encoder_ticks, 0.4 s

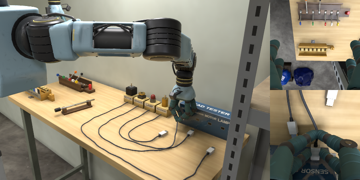R joints 95 58 -118 83 -85 68 110, 501 -377 54, -1 -2 -100, -5 100 -1, 0, tips 19 -1 130, 19 8 132, -19 13 130, -19 -13 130. L joints -21 133 21 96 -51 82 -71, 456 355 313, 0 0 -100, 0 -100 0, 112, tips 19 66 131, 19 -66 131, -19 -66 131, -19 66 131. Torso joints 741. Base. Camera -252 -794 496, 70 61 -37, 66 -75 0
3131,2712,701,2992,1086,2817,3303,0,19,-1,130,19,8,132,-19,13,130,-19,-13,130,1814,3557,2285,3139,1468,2975,1235,112,19,66,131,19,-66,131,-19,-66,131,-19,66,131,741,0,0,2048

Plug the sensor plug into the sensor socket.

3120,2685,709,2949,1098,2812,3287,0,18,30,105,19,-38,87,-19,-32,93,-19,31,93,1803,3562,2289,3129,1471,2974,1232,112,19,66,131,19,-66,131,-19,-66,131,-19,66,131,741,0,0,2048
